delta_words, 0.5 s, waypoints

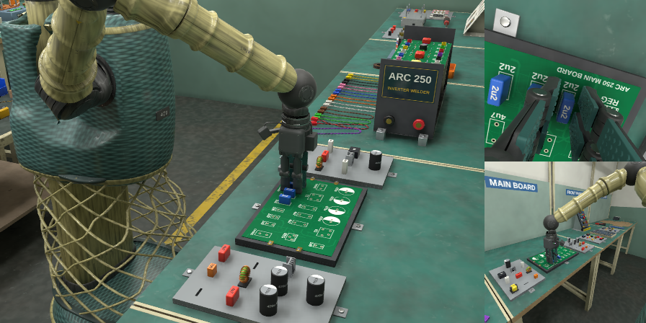R 120 611 1169, 1 100 0, 38 0 92, 22. Base. Camera 639, 0 43 90, 100 0 0

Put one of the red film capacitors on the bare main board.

R right 4 up 43 away 7 cw 3 B500500500
